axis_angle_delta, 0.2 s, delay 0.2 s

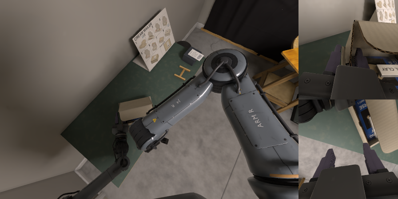R 300 14 221, 26 11 -96, 95 -19 24, 64. L 446 150 119, 100 0 -9, -1 -100 -9, 32. Base. Head -8 68. Camera 216 -8 885, 37 -5 -93, -14 -99 0

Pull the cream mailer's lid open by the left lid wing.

right position: 0.0 0.0 0.0
left position: 0.0 0.0 0.0; gripper: 0.0
base: 0.0 0.0 0.0
